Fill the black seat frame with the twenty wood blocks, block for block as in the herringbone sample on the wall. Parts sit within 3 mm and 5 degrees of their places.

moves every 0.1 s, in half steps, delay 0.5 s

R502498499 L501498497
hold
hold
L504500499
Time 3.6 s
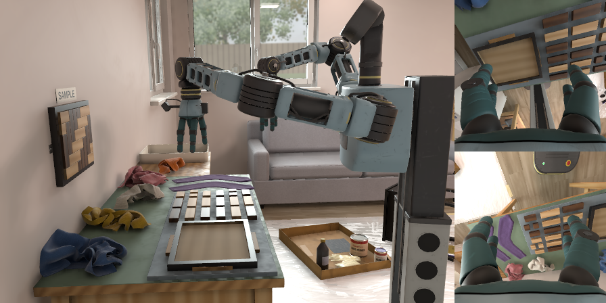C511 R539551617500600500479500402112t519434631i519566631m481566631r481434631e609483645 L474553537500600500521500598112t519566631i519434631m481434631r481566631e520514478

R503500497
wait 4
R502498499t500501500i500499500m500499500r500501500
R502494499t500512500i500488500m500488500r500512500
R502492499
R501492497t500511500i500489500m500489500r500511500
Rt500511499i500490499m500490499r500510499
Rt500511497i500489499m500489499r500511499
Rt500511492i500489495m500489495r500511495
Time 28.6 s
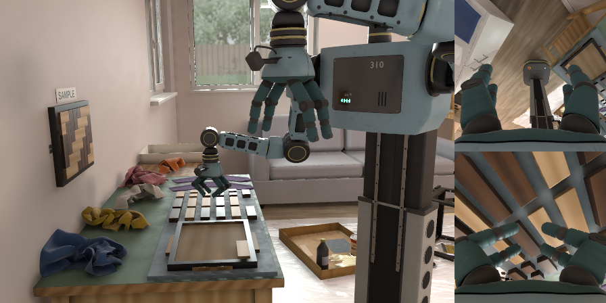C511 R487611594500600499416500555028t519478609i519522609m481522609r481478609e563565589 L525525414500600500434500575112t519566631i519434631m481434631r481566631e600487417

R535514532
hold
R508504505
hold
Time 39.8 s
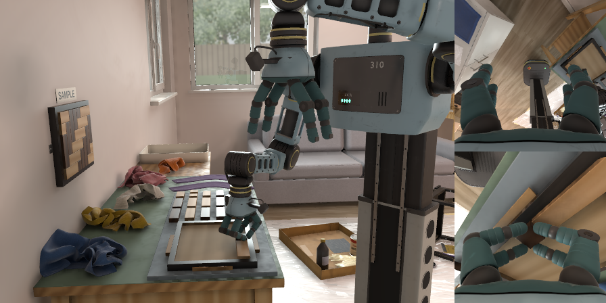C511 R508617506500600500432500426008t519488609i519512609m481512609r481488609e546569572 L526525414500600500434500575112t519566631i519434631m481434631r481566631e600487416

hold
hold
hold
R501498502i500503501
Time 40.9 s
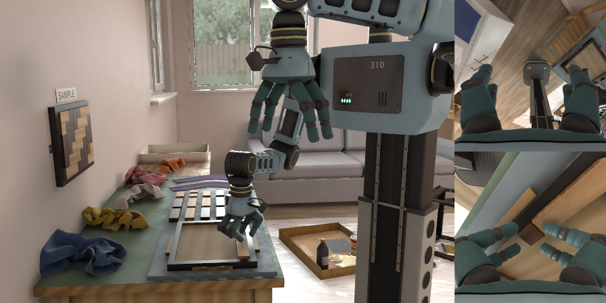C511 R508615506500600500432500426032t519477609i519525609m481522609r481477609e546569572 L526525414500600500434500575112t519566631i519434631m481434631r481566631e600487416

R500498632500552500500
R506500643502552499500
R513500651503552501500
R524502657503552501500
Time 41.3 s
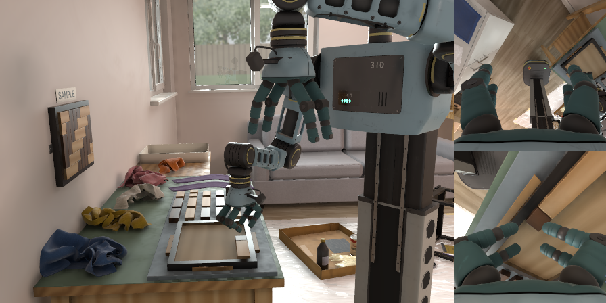C511 R507611515500600500423500436030t519477609i519523609m481522609r481477609e550568578 L526525414500600500434500575112t519566631i519434631m481434631r481566631e600487416

R538504661503554501500
R549510650503550501500
R554516629503542501500
R547518593503532501500
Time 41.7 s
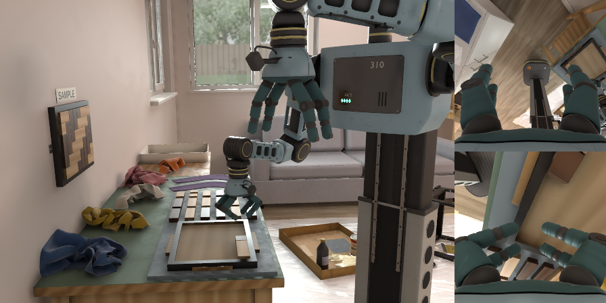C511 R507611533500600499410500457029t519477609i519523609m481522609r481477609e558566587 L526525414500600500434500575112t519566631i519434631m481434631r481566631e600487416

R535514560503520501500
R520508531502512499500
hold
hold
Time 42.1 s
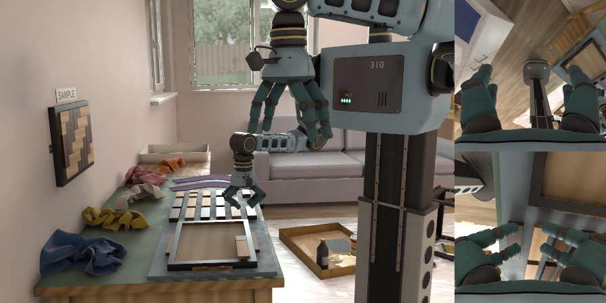C511 R514612560500600499401500487029t519477609i519523609m481522609r481477609e580556599 L526525414500600500434500575112t519566631i519434631m481434631r481566631e600487417

hold
hold
hold
hold
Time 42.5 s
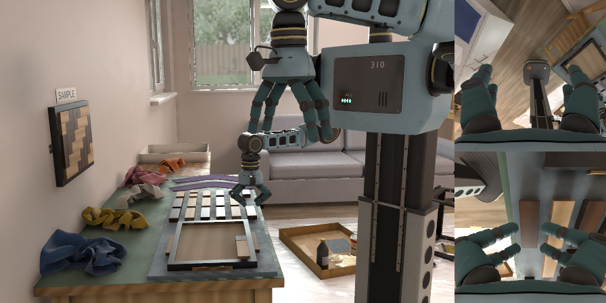C511 R518614568500600499400500497029t519477609i519523609m481522609r481477609e587552600 L526525414500600500434500575112t519566631i519434631m481434631r481566631e600487417

R502510499
R504520499
R504530499
R504534499
R502528499
R502520499
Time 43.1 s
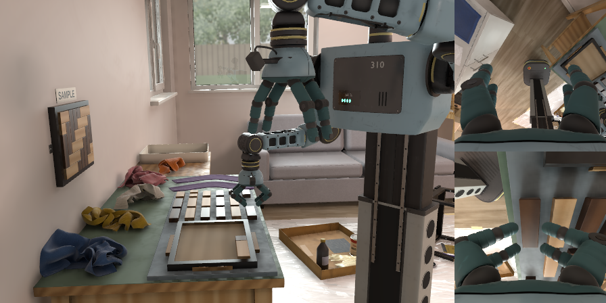C511 R518614568500600500400500497029t519477609i519523609m481522609r481477609e587552600 L526525414500600500434500575112t519566631i519434631m481434631r481566631e600487417

hold
hold
R503500501
hold
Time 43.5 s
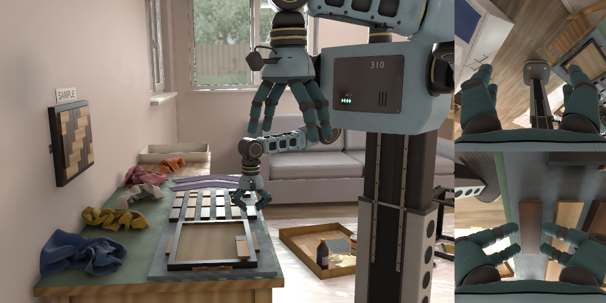C511 R518619568500600500400500497029t519477609i519523609m481522609r481477609e587553599 L526525414500600500434500575112t519566631i519434631m481434631r481566631e600487417

hold
Rt500505500i500495500m500495500r500505500
hold
Rt500505500i500495500m500498500r500505500
Rt500502498i500496497m500496497r500503497
Rr500503497
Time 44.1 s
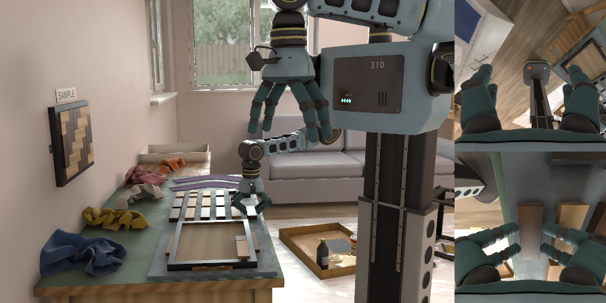C511 R518620567500600500400500497029t519477609i519523609m481523609r481477609e587553599 L526525414500600500434500575112t519566631i519434631m481434631r481566631e600487417

hold
R501500502m500498499
R503498501i500499500r500501500
hold
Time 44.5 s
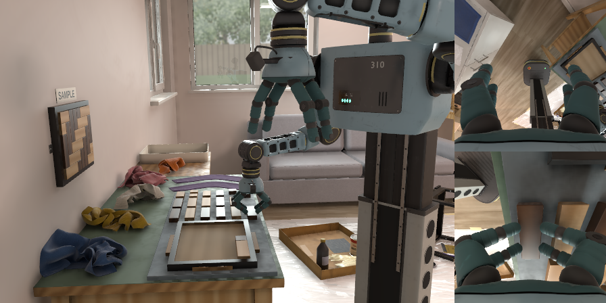C511 R518620567500600500400500497022t519481608i519519608m481519608r481481608e587553599 L526525414500600500434500575112t519566631i519434631m481434631r481566631e600487417

R503498501
R503496501t500502500i500497500m500497500r500503500
R503494501i500496499m500496499r500504499
R502488499t500503499i500495498m500495498r500505498
R500480500t500504498i500494497m500494497r500506497
R499470498502498499500r500507496
R499462496i500493496m500493496
R492458484500490500500t500505497i500492495m500492495r500508495
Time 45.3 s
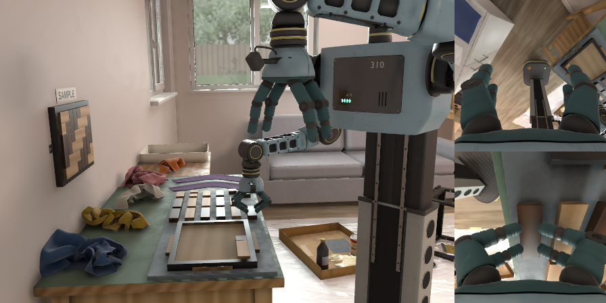C511 R518620568500600500400500497020t519482608i519518608m481518608r481482608e587552599 L526525414500600500434500575112t519566631i519434631m481434631r481566631e600487417

R481458465500482500500
R471464438500468500500i500491494m500491494r500509494
R464476413500456500500t500506496i500490494m500490494r500510494
R462486397500446500500
